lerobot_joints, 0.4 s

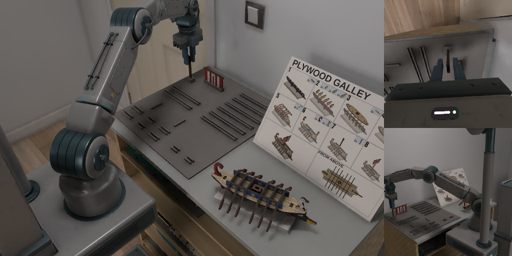R joints -29 58 -9 51 7 72 114, 680 291 106, 0 0 -100, 100 -4 0, 22. Torso joints 529. Base. Camera -158 -674 840, 50 58 -65, 73 -68 -5
{"j1.pos": -28.7, "j2.pos": 57.5, "j3.pos": -8.5, "j4.pos": 50.8, "j5.pos": 7.4, "j6.pos": 72.0, "j7.pos": 114.3, "grip.pos": 20, "t1.pos": 528.6, "forward.pos": 0.0, "left.pos": 0.0, "turn_left.pos": 0.0}

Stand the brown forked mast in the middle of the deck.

{"j1.pos": -28.7, "j2.pos": 57.9, "j3.pos": -8.5, "j4.pos": 51.1, "j5.pos": 7.5, "j6.pos": 71.3, "j7.pos": 114.3, "grip.pos": 20, "t1.pos": 528.6, "forward.pos": 0.1, "left.pos": 0.0, "turn_left.pos": 0.0}
